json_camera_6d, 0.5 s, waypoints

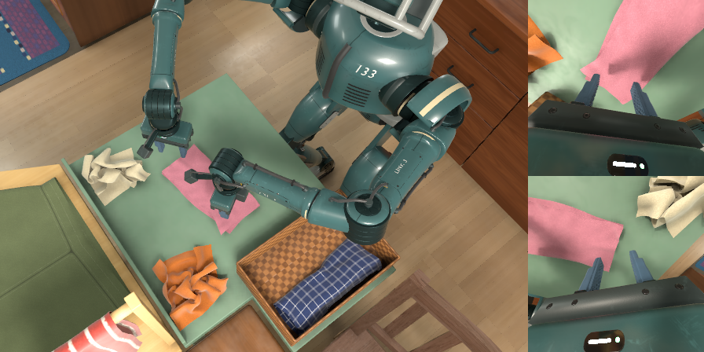R -229 -66 1277, -4 41 91, -97 -24 7, 47. L -84 65 1251, -4 41 91, 34 -85 40, 56. Base. Camera 1212, 4 -42 -91
{"right": {"position": [-0.229, -0.066, 1.277], "rotation": [-0.246, 0.878, -0.410, -0.968, -0.240, 0.069], "gripper": 0.047}, "left": {"position": [-0.084, 0.065, 1.251], "rotation": [-0.938, -0.327, 0.111, 0.344, -0.851, 0.397], "gripper": 0.056}, "base": [0.000, 0.000, 0.000]}

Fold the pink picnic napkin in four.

{"right": {"position": [-0.248, -0.094, 1.276], "rotation": [-0.434, 0.813, -0.388, -0.900, -0.408, 0.152], "gripper": 0.039}, "left": {"position": [-0.101, 0.049, 1.256], "rotation": [-0.999, -0.039, -0.024, 0.026, -0.911, 0.412], "gripper": 0.045}, "base": [0.000, 0.000, 0.000]}
